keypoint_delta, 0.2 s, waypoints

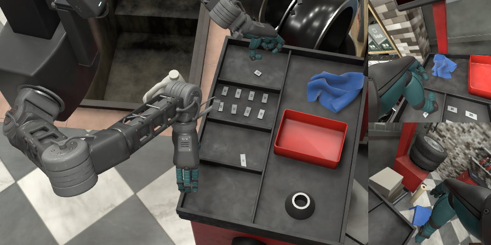R -102 1471 676, 0 100 0, -4 0 -100, 96, tips 15 -12 123, 21 106 124, 4 106 125, -13 107 122. L 125 1590 1105, 12 94 -32, -94 0 -35, 21, tips 16 -20 107, 17 -69 108, 6 -43 74, -10 -40 66. Base. Camera 1755, -7 87 48, 100 9 0

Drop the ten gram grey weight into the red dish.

R500500500500500500500500500 L481534517529488479515488484t500497499i501508498m500500499r500500498 B500500500
